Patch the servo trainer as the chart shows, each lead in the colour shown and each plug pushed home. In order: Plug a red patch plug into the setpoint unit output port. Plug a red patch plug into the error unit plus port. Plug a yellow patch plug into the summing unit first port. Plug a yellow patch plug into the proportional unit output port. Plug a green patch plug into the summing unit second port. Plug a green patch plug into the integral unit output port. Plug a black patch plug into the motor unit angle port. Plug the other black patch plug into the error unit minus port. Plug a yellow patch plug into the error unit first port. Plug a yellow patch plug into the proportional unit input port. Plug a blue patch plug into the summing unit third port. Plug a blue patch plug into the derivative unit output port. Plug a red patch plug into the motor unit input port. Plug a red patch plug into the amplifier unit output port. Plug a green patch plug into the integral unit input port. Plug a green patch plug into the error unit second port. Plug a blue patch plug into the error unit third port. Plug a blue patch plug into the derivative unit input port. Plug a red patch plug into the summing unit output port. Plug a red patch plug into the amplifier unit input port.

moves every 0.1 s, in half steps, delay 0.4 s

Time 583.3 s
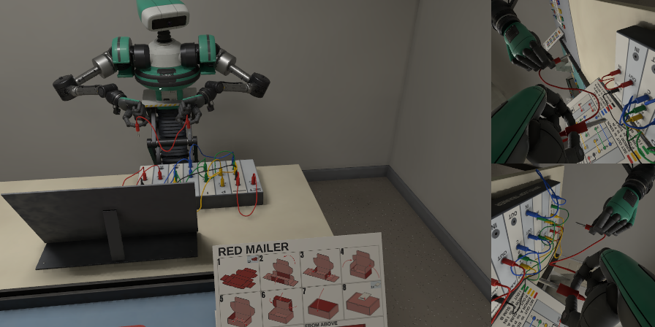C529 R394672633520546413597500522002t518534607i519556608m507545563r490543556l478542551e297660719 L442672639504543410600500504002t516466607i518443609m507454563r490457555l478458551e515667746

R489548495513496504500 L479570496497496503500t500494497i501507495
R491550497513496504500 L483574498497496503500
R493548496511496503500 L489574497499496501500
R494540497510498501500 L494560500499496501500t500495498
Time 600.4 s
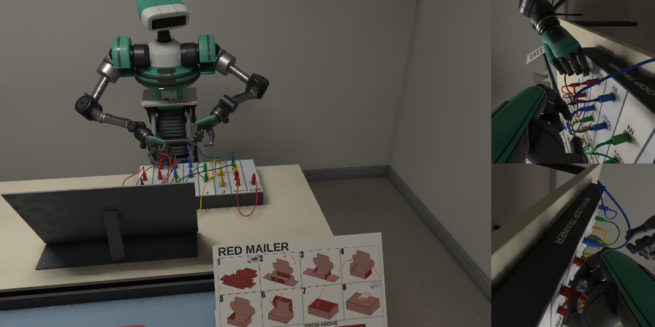C529 R414715633509546412599506514002t515534607i519557608m507545563r490543556l478542551e318685719 L455696638496566425600500495015t517474607i517432608m506456574r490459566l478461560e515667746

Rt502509495i501491495 L500492500t500502500i500498500
Rt500499500i500499500 L501484501
Ri500501500 L503474503
R499504501t500498500i500502500 L503470503500498500500
R499498507t500497501i500502500 L504466504
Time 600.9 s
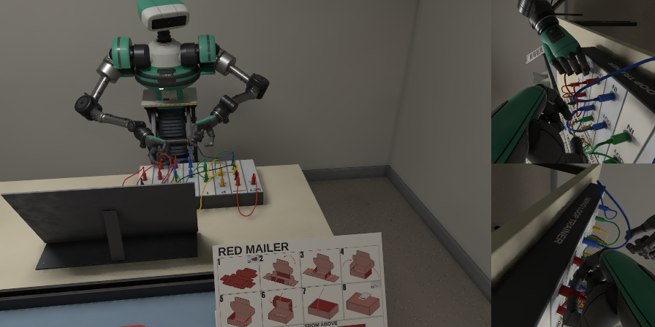C529 R414715633509546412599506514002t516534607i519557608m507545563r490543556l478542551e318685719 L455696638496566425600500495015t517474607i517432608m506456574r490459566l478461560e515667746

R499490516t500497500i500503500 L506466505499496499500
R497484527t500493501i499509500m500499504r500498504l500499503 L507464507497494500500
R494480536t501495500i498508499m500498507r500499503 L507466507497494500500
R491464533501500496500t501498499m500499508r500498507l501498506 L509466508497494500500
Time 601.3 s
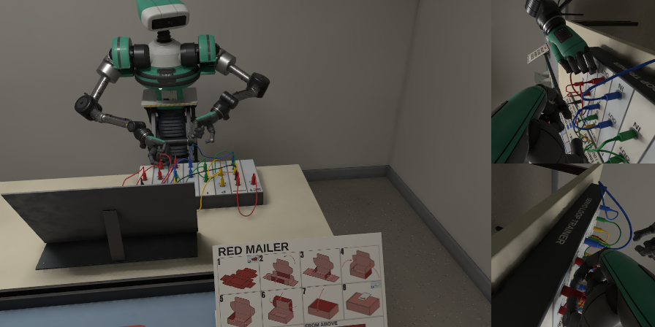C529 R414716633509547412599507514004t516532607i519558609m507545563r490543556l478542551e318685719 L456692639496566425600500495018t517476607i517430608m506456574r490459566l478461560e516666746

R485446522501502493500m500500506r500499504 L510468510497492500500
R478424509503502491500m500501504r500500504l500500503 L510468510497492500500
R469410501504502493500t501500500r500500502l500500502 L513468510497492500500
R460402495504502496500m500500502r500500502 L512468511497492500500
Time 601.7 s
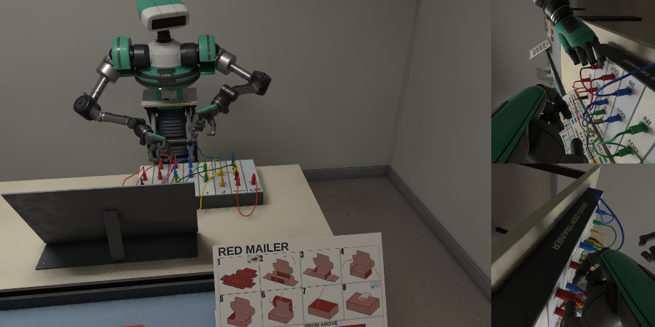C529 R413713639509547412599506514014t516526607i518566608m507543567r490542558l478541553e315686722 L457684640499565424600500499018t517476607i517430608m506456574r490459566l478461560e518663748

R452406496507504498500 L513472512497490500500
R443412496507504501500r500499501l501500501 L516474515497490500500
R436418495507504501500r500499501 L517474516497490500500
R428426492510506501500r500499501 L517476516497490500500
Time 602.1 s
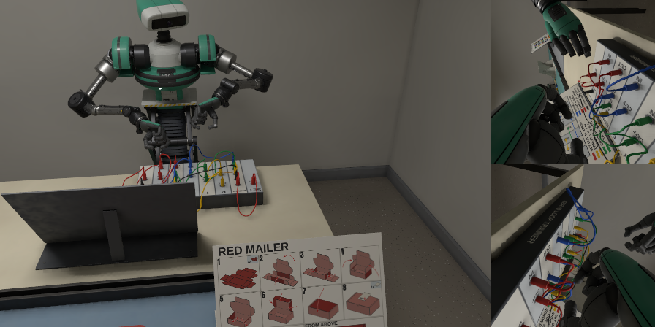C529 R408698641510548413599501512014t517526606i517568608m507544573r490541564l478540558e308680722 L460678642503563422600500504018t517476607i517430608m506456574r490459566l478461560e521660750

R418436491510506501500r500500501 L520478516497490500500
R411448490508506500500 L522480518497490500500
R408460490508506500500 L520482519496490499500
R421472491507504501500 L517486516497492497500
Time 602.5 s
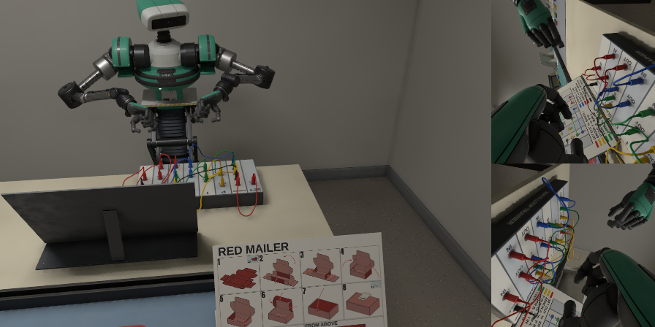C529 R396679640508552415600500510014t517526606i517568608m507543574r490540565l479539559e299669721 L463672645509561421599500511018t517476607i517430608m506456574r490459566l478461560e523657754

R442484495504502501500 L514492511499494499500
R470494497 L509496505
hold
R499500499
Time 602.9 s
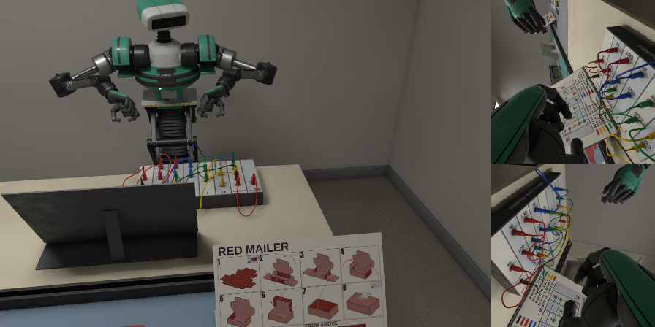C529 R376667638504558418600500505014t517526606i517568608m507543574r490540566l479539559e288656728 L468667649516559421598500520018t517476607i517430608m506456574r490459566l478461560e526653760

hold
hold
hold
hold
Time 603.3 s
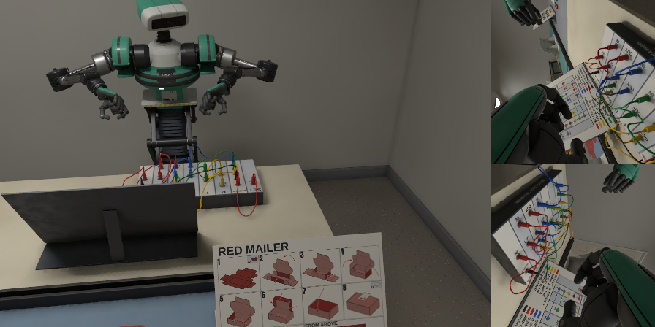C529 R370666637504559419600500504014t517526606i517568608m507543574r490540566l479539559e286654730 L470666650517559421598500522018t517476607i517430608m506456574r490459566l478461560e527653761

hold
hold
hold
hold
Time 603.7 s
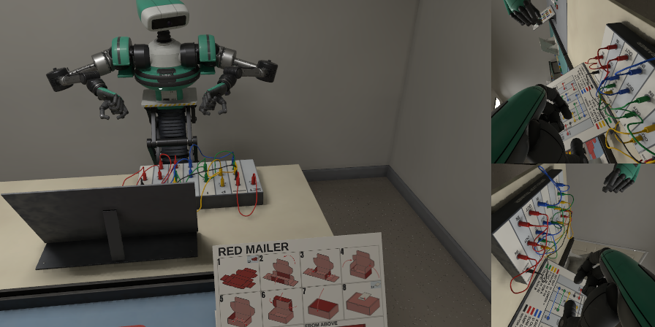C529 R370666637503559419600500504014t517526606i517568608m507543574r490540566l479539559e286654730 L470666650517559421598500521018t517476607i517430608m506456574r490459566l478461560e527653761

hold
hold
hold
hold
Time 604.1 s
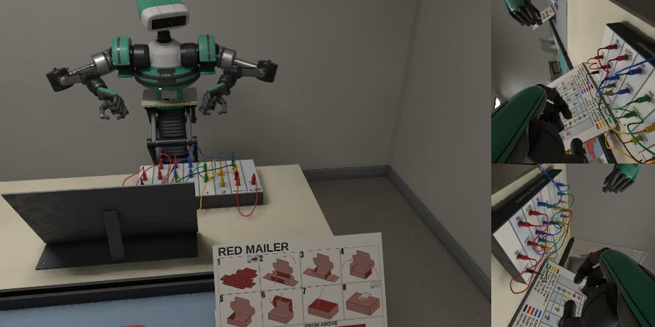C529 R370666637503559419600500504014t517526606i517568608m507543574r490540566l479539559e286654730 L470666650517559421598500521018t517476607i517430608m506456574r490459566l478461560e527653761

done
